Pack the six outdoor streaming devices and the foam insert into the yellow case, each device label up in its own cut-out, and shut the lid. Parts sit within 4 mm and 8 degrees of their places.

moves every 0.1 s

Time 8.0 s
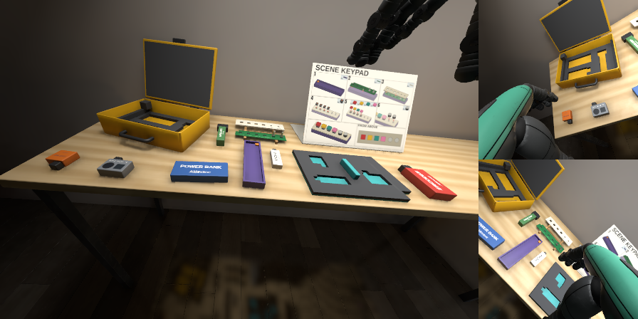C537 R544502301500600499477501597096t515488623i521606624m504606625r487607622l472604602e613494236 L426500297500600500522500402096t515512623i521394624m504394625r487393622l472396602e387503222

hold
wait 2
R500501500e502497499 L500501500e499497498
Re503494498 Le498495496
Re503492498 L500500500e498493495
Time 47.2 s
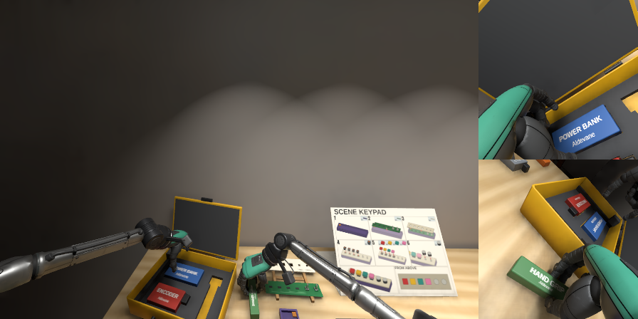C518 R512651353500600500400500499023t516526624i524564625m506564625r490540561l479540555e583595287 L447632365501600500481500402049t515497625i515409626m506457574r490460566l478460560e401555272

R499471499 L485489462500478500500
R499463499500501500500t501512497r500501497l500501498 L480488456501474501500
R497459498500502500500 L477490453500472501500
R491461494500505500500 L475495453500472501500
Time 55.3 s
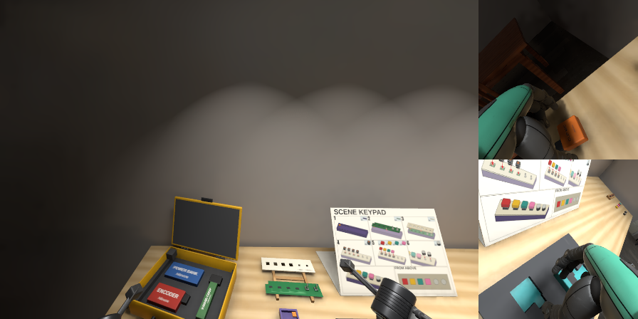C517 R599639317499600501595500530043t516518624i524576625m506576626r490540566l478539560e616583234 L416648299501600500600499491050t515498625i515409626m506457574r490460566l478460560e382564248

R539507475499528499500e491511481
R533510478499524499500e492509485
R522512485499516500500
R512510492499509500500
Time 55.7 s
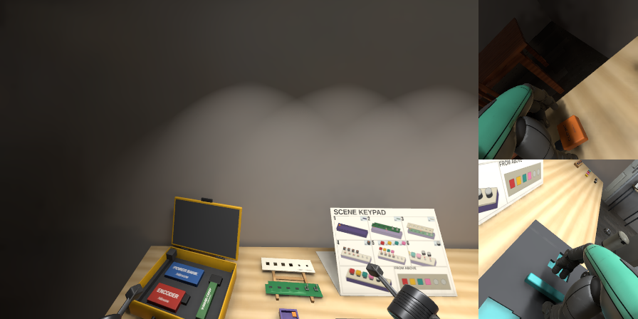C517 R611643309499600501600501501043t516518624i524576625m506576626r490540566l478539560e612587228 L416648299501600500600499491050t515498625i515409626m506457574r490460566l478460560e382564248

R505506496
hold
hold
hold
R501507502t499505500i500495500m500494500 L500508500t500497500i500504500
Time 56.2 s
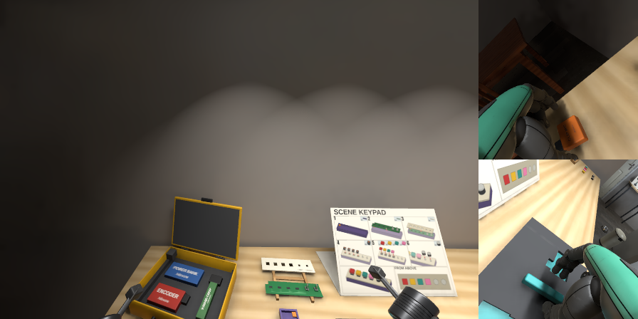C517 R612644309500600500600500499043t516518624i524576625m506576626r490540566l478539560e612588227 L416648299501600500600499491050t515498625i515409626m506457574r490460566l478460560e382564248

R502515504 L501515500500500501500
R501518504500501500500i500495500m500494500 L501517499t500497500i500504500
R501516502t500504500i500495500m500494500 L501513500t500497500i500504500
R500510501i500495500m500494500 L500508499t500497500i500504500
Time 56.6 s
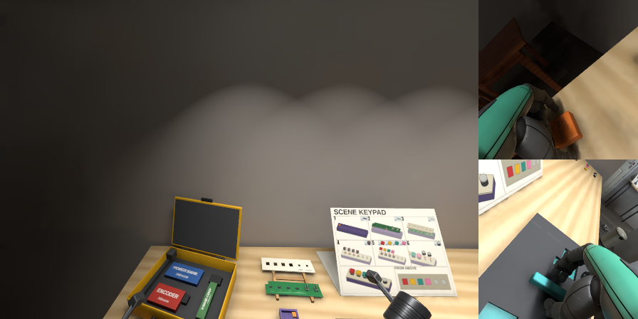C517 R612651310500600500600500498031t515523624i524570625m506569626r490540566l478539560e611590229 L416654299500600500600500491044t515494625i515414626m506457574r490460566l478460560e383567249

Rt500504500i500495500m500494499 Lt500497500i500504500
Rt500504500i500495500m500494499 L500500499500499500500t500497500i500505500
Rt500504500i500495500m500495500 L500499500i500505500
R500500500t500504500i500495500m500496500 Lt500497500i500505500
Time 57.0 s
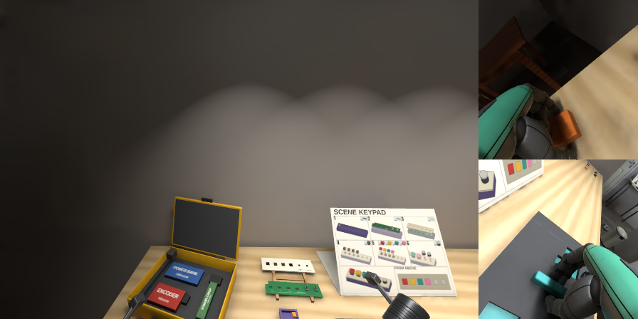C517 R612651310500600500600500498019t515527624i524563625m506561625r490540566l478539560e611590229 L416655299500600500600500491038t515491625i515420626m506457574r490460566l478460560e384568249

Rt500504500i500495500m500495500 Lt500497500i500505500
Rt500504500i500495500m500500499 Lt500497500i500505500
Rt500504500i500494500m500501500 Lt500497500i500505500
Rt500499500i500494500 L500500500t500496500i500505500
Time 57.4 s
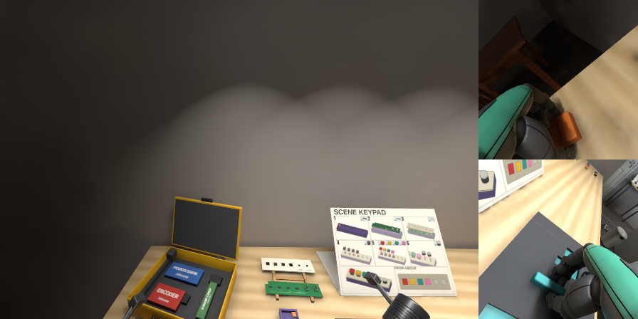C517 R612652310500600500600500498012t515531624i524558626m506559625r490540566l478539560e611590229 L416655299500600500600500491031t515488625i515426626m506457574r490460566l478460560e384568249

Rt500503499i499498499m500498500 Lt500496500i500506500
Rt501509498i498496498m500495499r500501498l501501498 Lt500495500i500506500
Rt501515495i498495497m499493497r500500497 Lt500499500i500502500
R500499500t501513496r500500497l501501497 L500499500t500494499i500506498m500500499r500500499l501500499
